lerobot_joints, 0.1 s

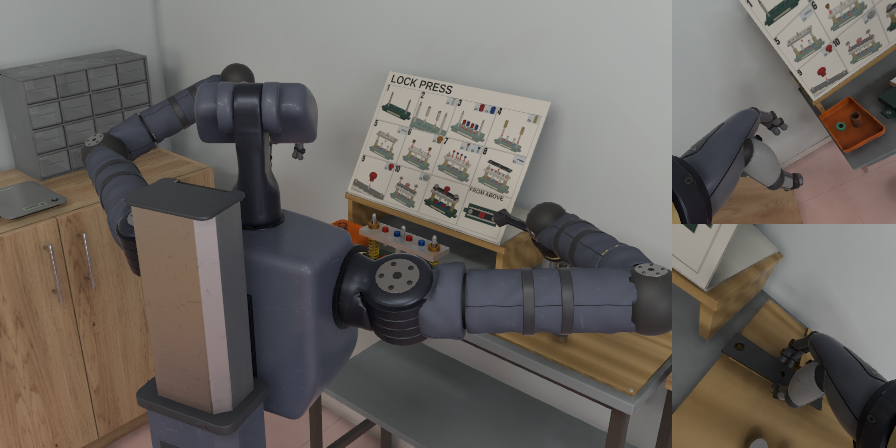R joints 113 76 -115 118 -120 67 -114, 515 -370 834, 0 0 -100, 96 -28 0, 31, tips 15 24 124, 24 70 125, 6 69 125, -10 40 64, -21 40 57. L joints 104 58 -78 97 86 -78 24, 573 274 1001, 0 0 -100, -96 29 0, 73, tips 15 -3 124, 24 -91 126, 6 -91 125, -10 -40 66, -22 -39 59. Torso joints 525. Base. Camera -777 -562 1561, 81 42 -42, 46 -89 -1
{"right_j1.pos": 113.2, "right_j2.pos": 76.0, "right_j3.pos": -115.4, "right_j4.pos": 118.0, "right_j5.pos": -119.9, "right_j6.pos": 66.6, "right_j7.pos": -114.4, "right_grip.pos": 32, "right_thumb_x.pos": 15.2, "right_thumb_y.pos": 23.9, "right_thumb_z.pos": 124.0, "right_index_x.pos": 23.7, "right_index_y.pos": 69.5, "right_index_z.pos": 125.1, "right_middle_x.pos": 6.2, "right_middle_y.pos": 69.5, "right_middle_z.pos": 125.1, "right_ring_x.pos": -9.7, "right_ring_y.pos": 39.9, "right_ring_z.pos": 63.7, "right_little_x.pos": -21.2, "right_little_y.pos": 39.5, "right_little_z.pos": 57.1, "left_j1.pos": 104.0, "left_j2.pos": 58.4, "left_j3.pos": -78.3, "left_j4.pos": 97.5, "left_j5.pos": 86.3, "left_j6.pos": -78.3, "left_j7.pos": 23.5, "left_grip.pos": 77, "left_thumb_x.pos": 15.2, "left_thumb_y.pos": -2.6, "left_thumb_z.pos": 124.3, "left_index_x.pos": 23.6, "left_index_y.pos": -91.3, "left_index_z.pos": 125.6, "left_middle_x.pos": 5.8, "left_middle_y.pos": -90.8, "left_middle_z.pos": 125.5, "left_ring_x.pos": -9.9, "left_ring_y.pos": -40.0, "left_ring_z.pos": 65.8, "left_little_x.pos": -21.6, "left_little_y.pos": -39.0, "left_little_z.pos": 59.1, "t1.pos": 525.1, "forward.pos": 0.0, "left.pos": 0.0, "turn_left.pos": 0.0}

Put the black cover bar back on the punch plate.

{"right_j1.pos": 113.8, "right_j2.pos": 76.2, "right_j3.pos": -114.9, "right_j4.pos": 118.2, "right_j5.pos": -119.2, "right_j6.pos": 67.4, "right_j7.pos": -115.0, "right_grip.pos": 16, "right_thumb_x.pos": 17.8, "right_thumb_y.pos": 49.4, "right_thumb_z.pos": 115.5, "right_index_x.pos": 21.7, "right_index_y.pos": 53.5, "right_index_z.pos": 121.1, "right_middle_x.pos": 5.2, "right_middle_y.pos": 54.5, "right_middle_z.pos": 120.1, "right_ring_x.pos": -9.7, "right_ring_y.pos": 39.9, "right_ring_z.pos": 60.7, "right_little_x.pos": -20.2, "right_little_y.pos": 39.5, "right_little_z.pos": 55.1, "left_j1.pos": 104.0, "left_j2.pos": 58.5, "left_j3.pos": -78.3, "left_j4.pos": 97.6, "left_j5.pos": 86.3, "left_j6.pos": -78.3, "left_j7.pos": 23.5, "left_grip.pos": 77, "left_thumb_x.pos": 15.3, "left_thumb_y.pos": -2.2, "left_thumb_z.pos": 124.4, "left_index_x.pos": 23.5, "left_index_y.pos": -91.1, "left_index_z.pos": 125.7, "left_middle_x.pos": 5.8, "left_middle_y.pos": -90.6, "left_middle_z.pos": 125.5, "left_ring_x.pos": -9.9, "left_ring_y.pos": -39.9, "left_ring_z.pos": 65.8, "left_little_x.pos": -21.4, "left_little_y.pos": -39.0, "left_little_z.pos": 59.1, "t1.pos": 525.2, "forward.pos": 0.0, "left.pos": 0.0, "turn_left.pos": 0.0}
